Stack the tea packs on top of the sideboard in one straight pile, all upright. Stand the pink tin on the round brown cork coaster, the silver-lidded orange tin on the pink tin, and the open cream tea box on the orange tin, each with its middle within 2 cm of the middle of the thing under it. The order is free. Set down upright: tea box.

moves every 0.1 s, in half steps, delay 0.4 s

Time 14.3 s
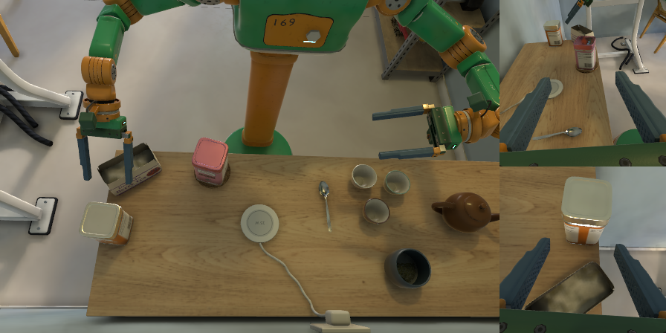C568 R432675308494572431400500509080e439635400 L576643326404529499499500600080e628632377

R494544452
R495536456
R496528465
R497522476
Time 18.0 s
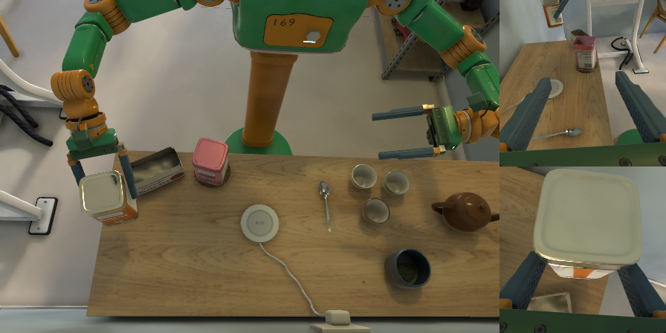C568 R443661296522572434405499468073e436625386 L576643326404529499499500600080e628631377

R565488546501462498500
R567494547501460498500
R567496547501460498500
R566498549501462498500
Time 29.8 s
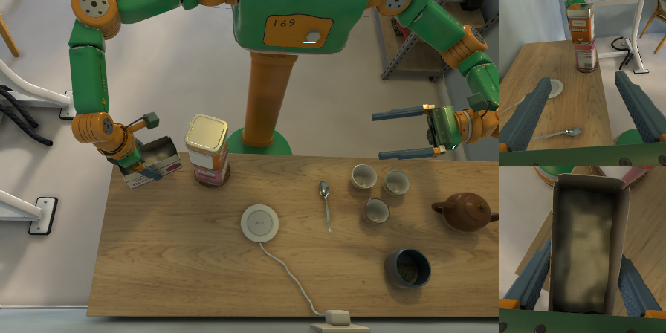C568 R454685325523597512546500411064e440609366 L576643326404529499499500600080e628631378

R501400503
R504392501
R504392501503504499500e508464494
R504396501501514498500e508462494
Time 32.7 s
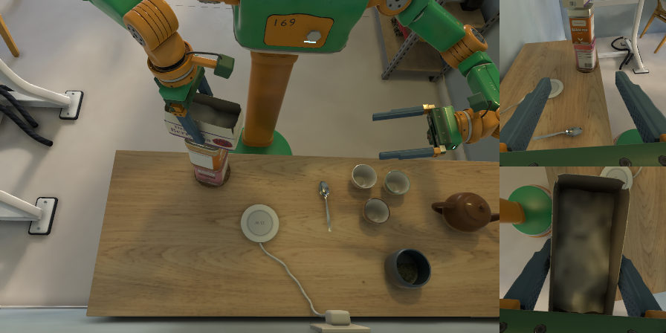C568 R488639328525597492472499404064e441592371 L576643326404529499499500600080e628631378

R499506504
R499506502
R499506502
R499498502
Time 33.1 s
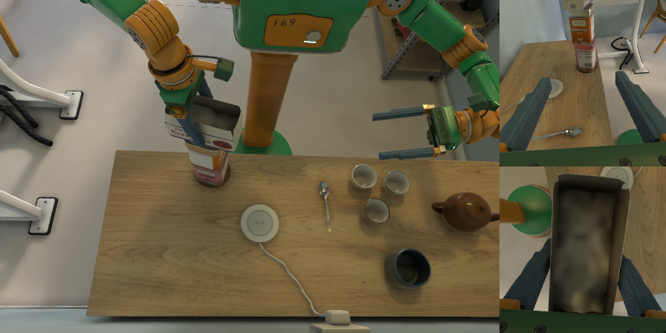C568 R488640328525597492473500404064e441592371 L576643326404529499499500600080e628631378

hold
hold
hold
hold
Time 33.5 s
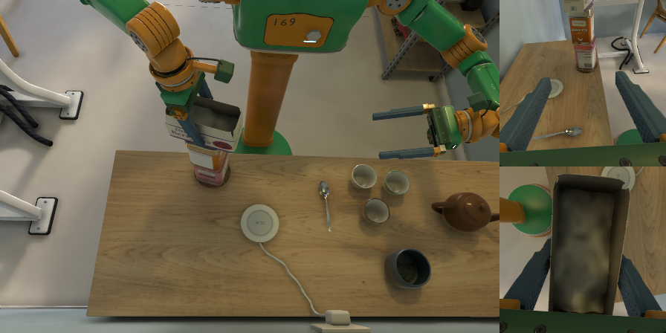C568 R488641328524597493472500404064e441592370 L576643326404529499499500600080e628631378

hold
R499500502500500500516
hold
hold
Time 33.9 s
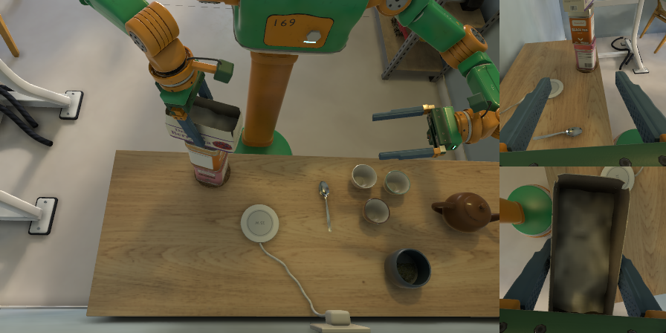C568 R488641328525597493472500404064e441592371 L576643326404529499499500600080e628631378

hold
hold
hold
R494478504
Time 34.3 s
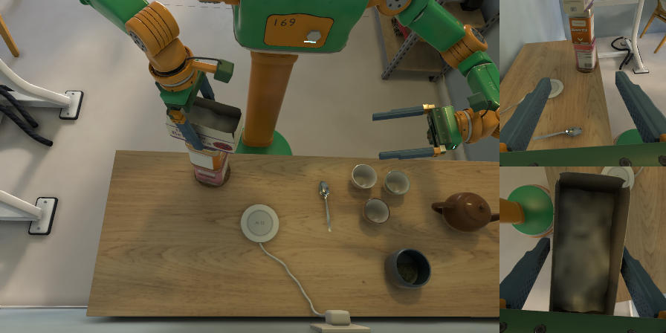C568 R488641328525597493472500404080e441592370 L576643326404529499499500600080e628631378

R490452505
R486430506
R487418506501502498500
R504412506498510493500
R521412507494516486500
R528418505493518483500
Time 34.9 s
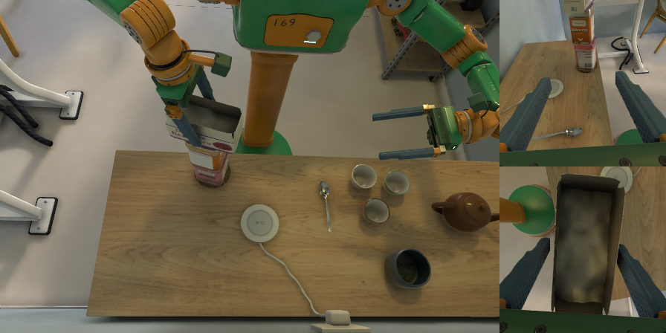C568 R487634328525597492472500404080e442590371 L576643326404529499499500600080e628631378

R528430505495518484500e514472509
R526444504494516486500
R522456503495514490500
R512474502498508493500
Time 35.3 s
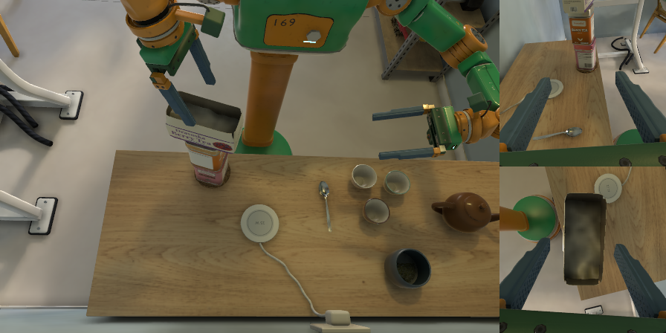C568 R488615329531594488465499407080e444584372 L576643326404529499499500600080e628631378

hold
hold
hold
hold
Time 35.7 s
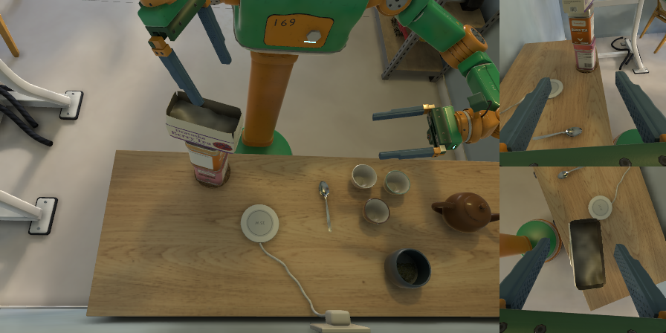C568 R494604330537591481454500411080e447580373 L576643326404529499499500600080e628631378

hold
hold
hold
hold
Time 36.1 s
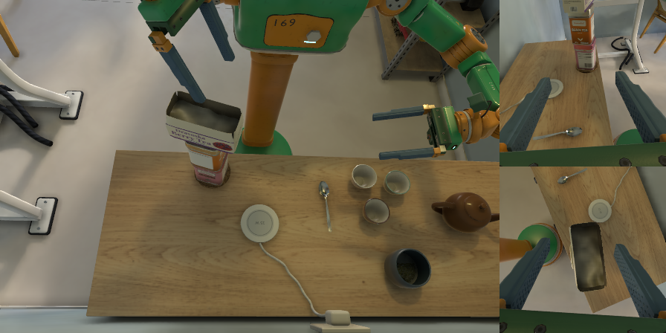C568 R494604329538591481454500411080e446580373 L576643326404529499499500600080e628631378

hold
hold
hold
hold
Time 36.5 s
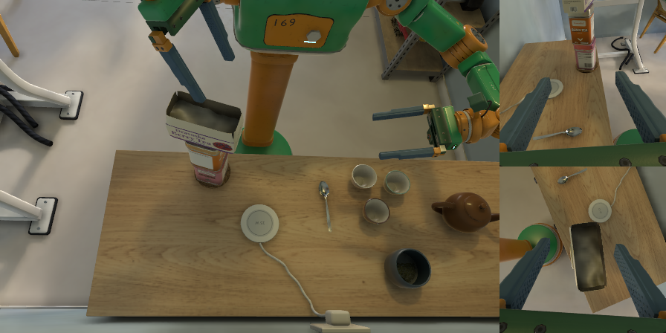C568 R494604329538591481454500411080e446580373 L576643326404529499499500600080e628631378

hold
hold
hold
hold
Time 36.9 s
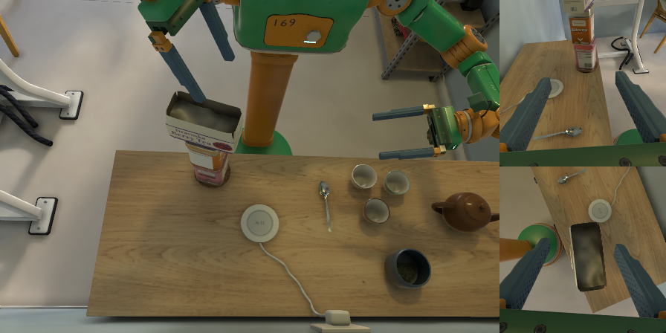C568 R494604329538591481454500411080e446580373 L576643326404529499499500600080e628631378

done
